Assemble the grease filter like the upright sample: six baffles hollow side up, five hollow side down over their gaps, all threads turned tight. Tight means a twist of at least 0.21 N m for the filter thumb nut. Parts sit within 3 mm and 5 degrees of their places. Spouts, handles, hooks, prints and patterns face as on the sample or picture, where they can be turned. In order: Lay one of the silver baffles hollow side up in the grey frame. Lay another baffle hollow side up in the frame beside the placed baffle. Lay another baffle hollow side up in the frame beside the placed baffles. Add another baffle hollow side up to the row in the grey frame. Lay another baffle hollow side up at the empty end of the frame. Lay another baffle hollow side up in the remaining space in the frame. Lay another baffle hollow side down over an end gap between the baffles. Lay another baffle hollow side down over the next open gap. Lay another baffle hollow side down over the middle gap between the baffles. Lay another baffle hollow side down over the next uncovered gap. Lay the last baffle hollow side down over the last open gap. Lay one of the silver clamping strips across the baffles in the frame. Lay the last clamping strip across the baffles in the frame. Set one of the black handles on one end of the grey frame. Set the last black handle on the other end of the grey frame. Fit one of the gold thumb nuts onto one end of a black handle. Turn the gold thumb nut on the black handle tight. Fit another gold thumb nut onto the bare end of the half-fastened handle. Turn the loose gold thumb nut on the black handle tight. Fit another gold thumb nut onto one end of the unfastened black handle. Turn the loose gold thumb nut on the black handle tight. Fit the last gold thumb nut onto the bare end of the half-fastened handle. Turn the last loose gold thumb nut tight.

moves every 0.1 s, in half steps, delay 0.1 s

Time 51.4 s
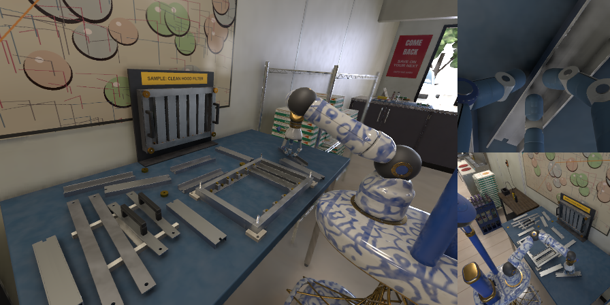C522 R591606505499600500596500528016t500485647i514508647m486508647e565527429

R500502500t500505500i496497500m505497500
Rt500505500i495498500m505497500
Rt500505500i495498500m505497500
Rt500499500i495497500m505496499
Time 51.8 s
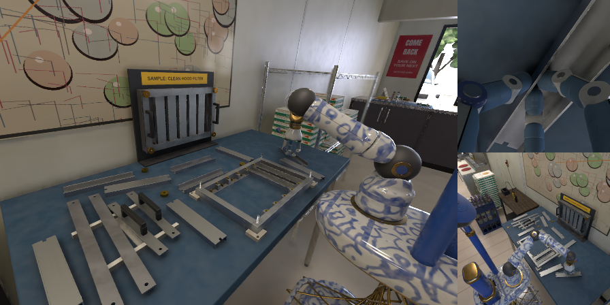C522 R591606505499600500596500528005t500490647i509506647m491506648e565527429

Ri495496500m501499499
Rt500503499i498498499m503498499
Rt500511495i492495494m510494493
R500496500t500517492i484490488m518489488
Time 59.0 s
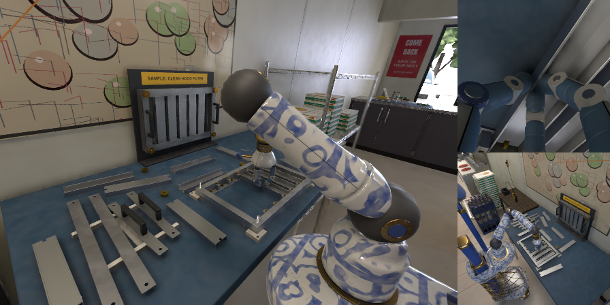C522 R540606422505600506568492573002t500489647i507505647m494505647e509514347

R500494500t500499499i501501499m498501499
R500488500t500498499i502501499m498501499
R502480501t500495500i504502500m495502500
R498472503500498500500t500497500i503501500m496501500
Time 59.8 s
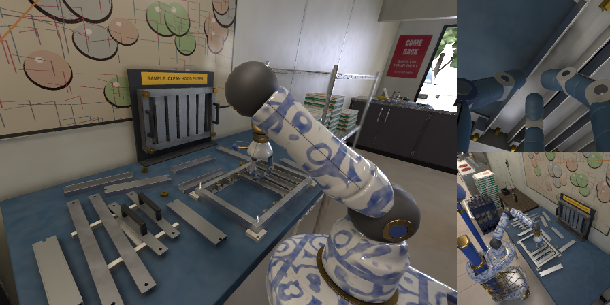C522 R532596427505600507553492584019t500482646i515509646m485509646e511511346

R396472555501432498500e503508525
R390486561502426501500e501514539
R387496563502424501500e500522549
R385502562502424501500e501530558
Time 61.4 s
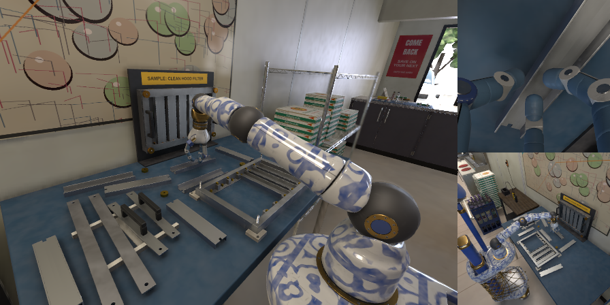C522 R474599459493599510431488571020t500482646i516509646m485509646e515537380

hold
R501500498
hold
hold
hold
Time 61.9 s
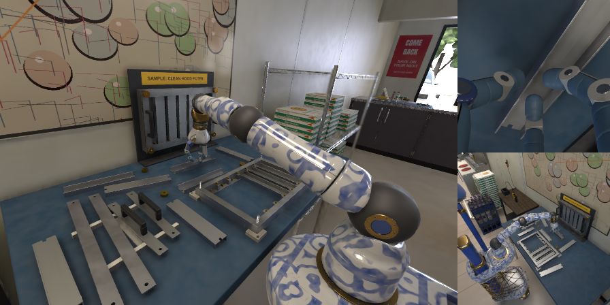C522 R474599459493599510431488571020t500482646i516509646m485509646e515537380

R497512508
R498526515
R499532513499500502500
R498528506t500502500i498499500m502499500
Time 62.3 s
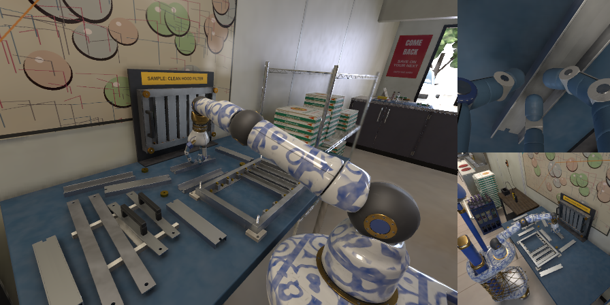C522 R473603461492599509431488572020t500482646i516509646m485509646e516541383

R499516502t500505500i496498500m504497500
R501508503
Rt500505500i496497500m504497500
Rt500505500i496497500m504498500
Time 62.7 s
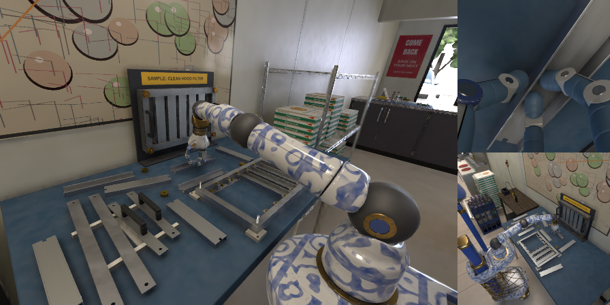C522 R473606462492599509431488571011t500487646i512507647m488507647e516542384

Rt500505500i496497500m504498500
Rt500503500i496497500m504497500
Rt500499500i495497500m505497500
Ri495497499m505496499
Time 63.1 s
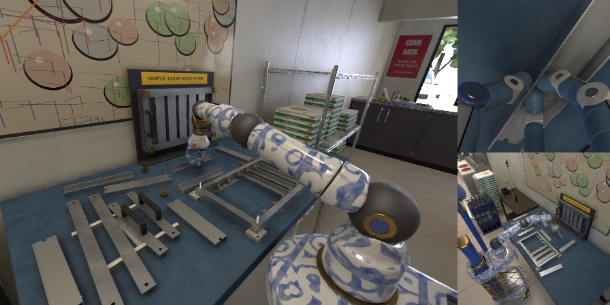C522 R473606462492599509431488572004t500489647i508505647m492505647e516542384

Rt500505498i495497497m504497497
R500498500t500512494i488493491m512493491
R501484498t500518491i481489486m519489486
R503470495t500519489i480488484m520488484
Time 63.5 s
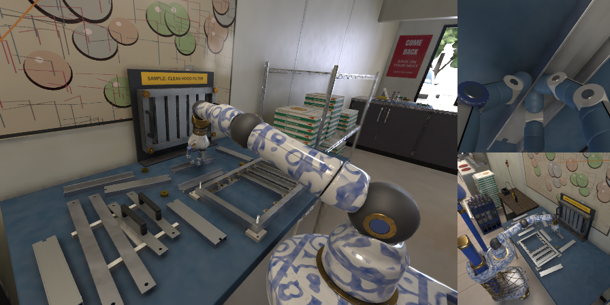C522 R473605462492599509431488572000t500491646i506504646m494504646e516541383

R503464495t500518490
R502466497
R502478497i481488485
hold
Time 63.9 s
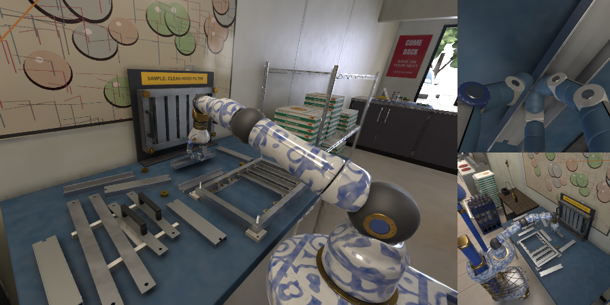C522 R474599461492599509431488572000t500491646i505504646m495504646e516538382

R500498500
hold
R503496499
R516486486500512500500
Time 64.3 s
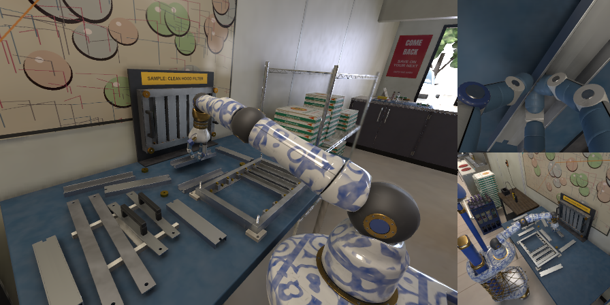C522 R474598461492599509431488572000t500491646i505504646m495504646e516537382

R533476471500526500500
R555468450500544500500e474428415
R575466434499556502500e476422400
R590474422499568502500e484426395
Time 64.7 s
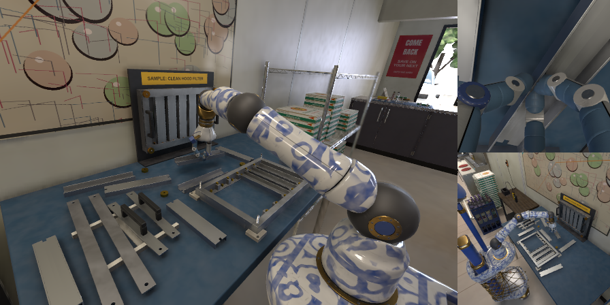C522 R485593451493599511455487588000t500491646i505504646m495504646e512523366

R596486416499574502500e491438398
R597494417497574501500e498452406
R597496417497574501500e501460413
R596498419498574499500e504470419
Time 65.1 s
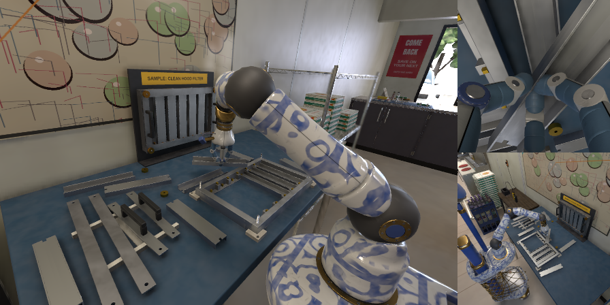C522 R505591433497599512507488599000t500491646i505504646m495504646e511511346

R595500418498574499500e503478424
R590508422499570502500e500490433
R583514429500564500500
R566518445498550499500
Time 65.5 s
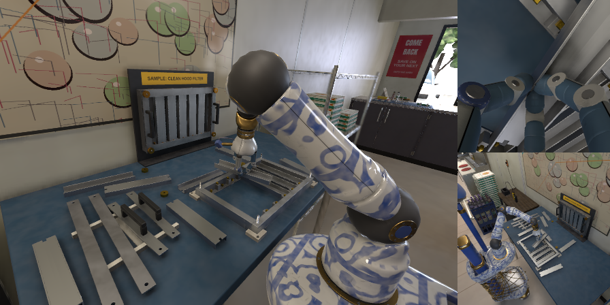C522 R524593416501599512554489583000t500491646i505504646m495504646e512507331

R544514464498534499500
R522508483498518499500
hold
hold
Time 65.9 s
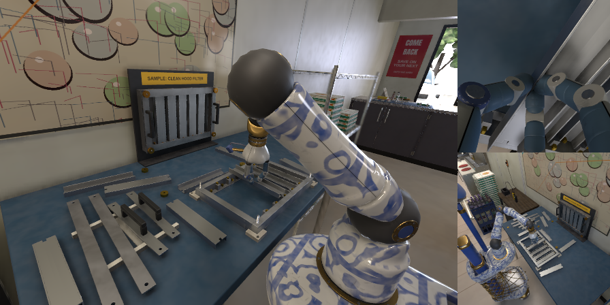C522 R530596411503599511567490573000t500491646i505504646m495504646e512508328

R499500502501500498500
hold
R500498500
hold
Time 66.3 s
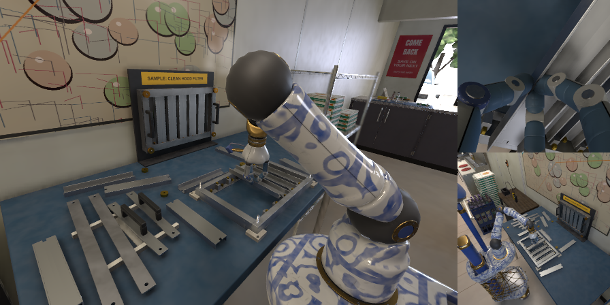C522 R530596411504599511567489573000t500491646i505504646m495504646e511508328

R501504498499500502500
R501510498
R501512498499500502500
R503510499
R504506498
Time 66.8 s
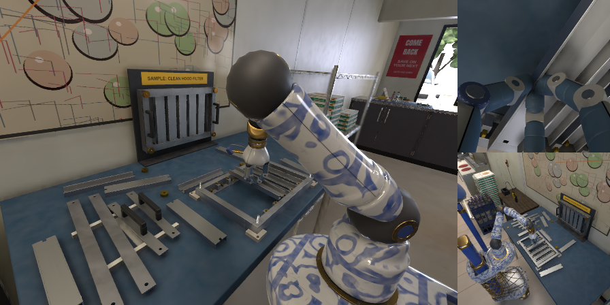C522 R530598411503599511567490573000t500491646i505504646m495504646e511508329

R504506498
R501508498
R500512500498500499500
R499516502496500495500
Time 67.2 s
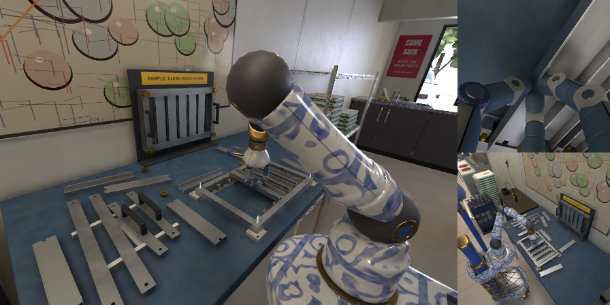C522 R530600411503599510567490573000t500491646i505504646m495504646e511508330

R499518502494500494500
R499520502496500495500
R500518500e489516507
R500514500
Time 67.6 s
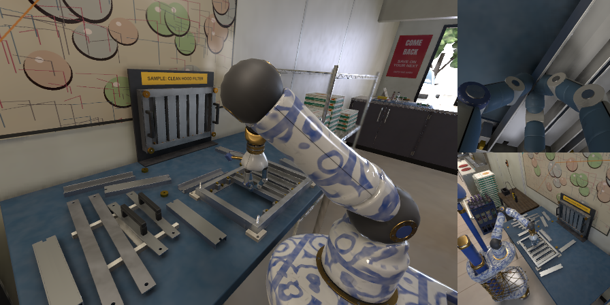C522 R530604411506600507567490574000t500491646i505504646m495504646e508512332

R500512500
hold
R500502500
hold
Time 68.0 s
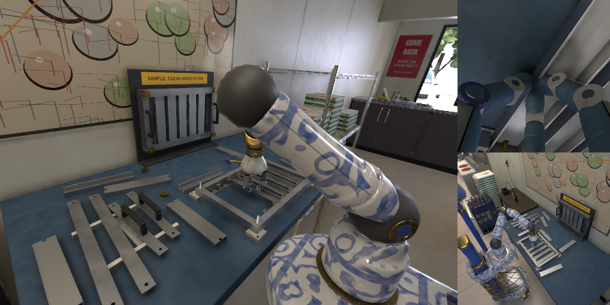C522 R530606411506600507567490574000t500491646i505504646m495504646e508513333

hold
Rt500515491i483489487m517489487
R500498500t500507496i492494494m508494494
Rt500497499i503501499m496501499
R500496500t500494500i507503501m493503501
R500492500t500494500
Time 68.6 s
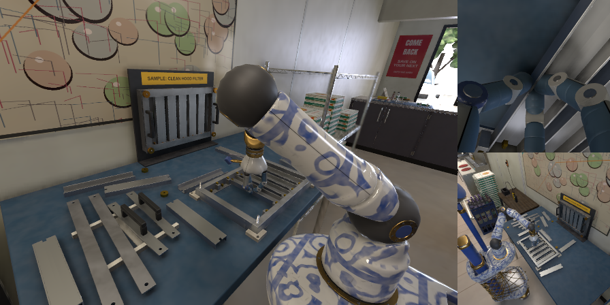C522 R530606411506600507567490574005t500488646i508506645m492506645e508513332

R500488500i505502501m495502501
R500480500t500499500
R500472500t500498500i504502500m497502500
R493462503498494499500t500498500m497502500
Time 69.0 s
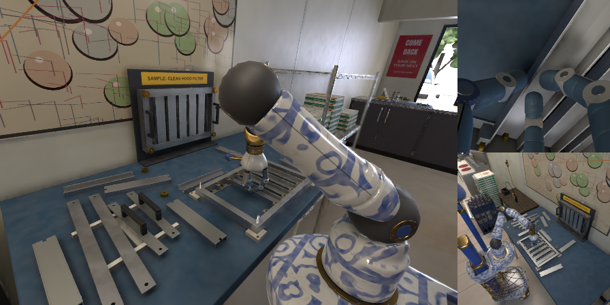C522 R530602411506600508567490574015t500484646i513508646m487508646e509511331

R483456508498484499500
R458468518497462501500
R433484531496440500500e505496522
R419496539494428498500e499504535
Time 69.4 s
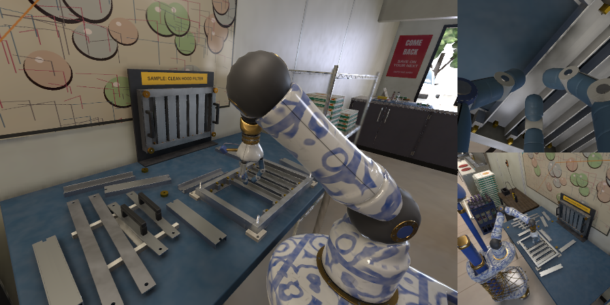C522 R522595415505600507545492589020t500482646i516509646m485509646e511508333

R411502540493422500500e501506543
R411502540494420501500e501508550
R409500542494420501500e499514554
R411500540493420503500e497518557
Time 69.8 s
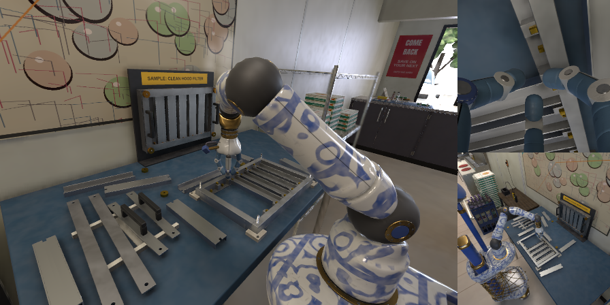C522 R502595424503600504488496599020t500482646i516509647m484509646e511511343

R411502540493420503500e496526562
R414504538494424501500e496532562
R424506535494432501500e499536558
R449518525496454502500e497532543
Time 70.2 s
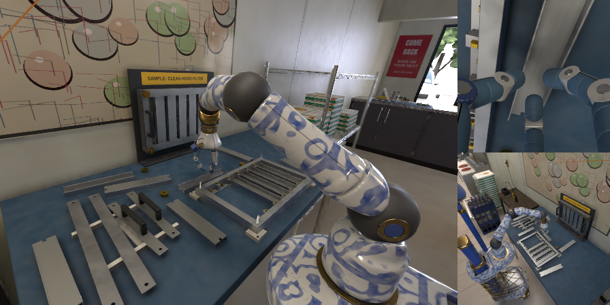C522 R483596433501600500434501575020t500482646i516509647m485509646e510518356

R473528513498476503500
R490522505501490503500
R497508501
hold
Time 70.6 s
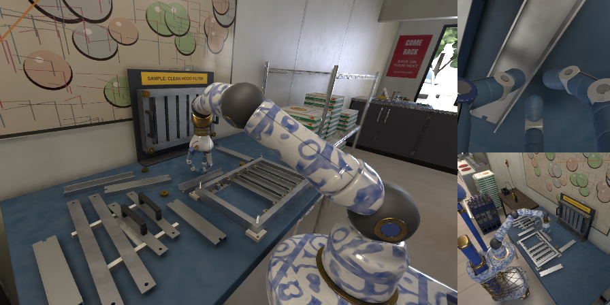C522 R481599434500600500429500570020t500482646i516509647m485509646e509521359

hold
R500514504
R499528509
R499532509
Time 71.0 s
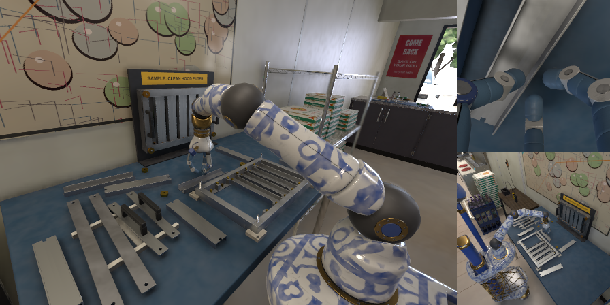C522 R481602435500600500429500570020t500482646i516509647m485509646e509522360

R500526504t500502500i498499500m502499500
R502516501t500504500i496497500m504497500
R500508500t500504500
Rt500504500i496497500m504497500
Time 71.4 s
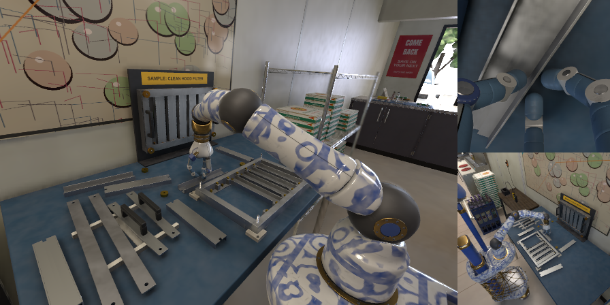C522 R480606435500600500429500570013t500486646i513507647m487507647e508524361

Rt500504500i495498500m504498500
Rt500504500i495498500m504498500
Rt500504500i495498500m504498500
Rt500499500i495497500m504497500
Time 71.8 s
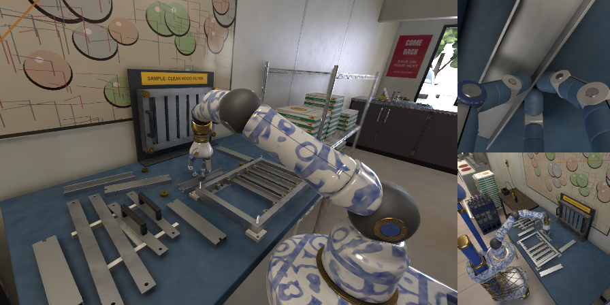C522 R480606435500600500429500570005t500489647i508506647m491506647e508524361

Rt500501499i499498499m501499499
Rt500508496i492494494m508495494
R503498499t500515493i485491489m515491489
R503488499t500518490i481488485m520488485
